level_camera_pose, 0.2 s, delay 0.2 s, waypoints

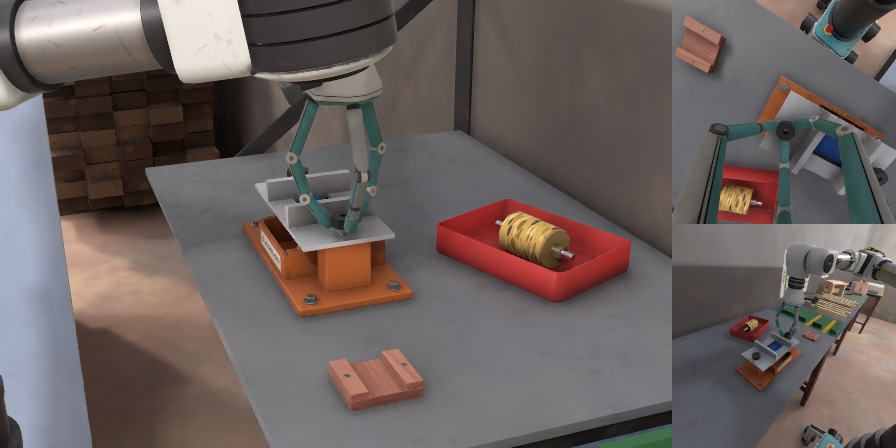R 4 403 989, 0 100 0, -31 0 95, 23, tips 0 -17 198, 17 10 199, -14 9 199. Camera 1297, -1 38 92, 100 2 0
R501601497500600500469500595023t500500500i500500500m500500500

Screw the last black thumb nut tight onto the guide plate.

R501601497500600500574500567008t500513495i477489492m521490492
